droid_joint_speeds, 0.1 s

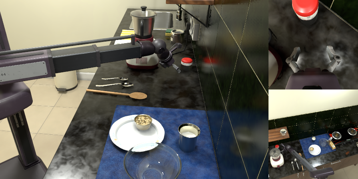R joints -71 175 175 11 -55 162, 323 902 886, 4 59 -80, 100 -7 0, 70. Torso joints 543. Camera 1145 -29 1523, -66 53 -53, 63 78 0

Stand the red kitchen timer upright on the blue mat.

[-0.07, 0.064, 0.064, -0.01, 0.00, 0.01, 0.00, 0.000]
